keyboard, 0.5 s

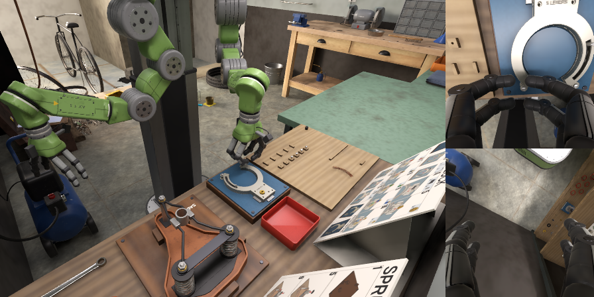R -502 520 584, 0 100 0, 96 0 -28, 126, tips 18 -74 147, 18 74 147, -18 74 147, -18 -74 147. L 81 501 644, -1 100 0, -79 -1 -61, 12, tips 19 14 131, 18 -14 131, -18 -13 131, -18 14 131. Base. Camera 1365, 1 58 82, 100 -1 0

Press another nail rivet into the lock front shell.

L> d104 f5 w49 q14
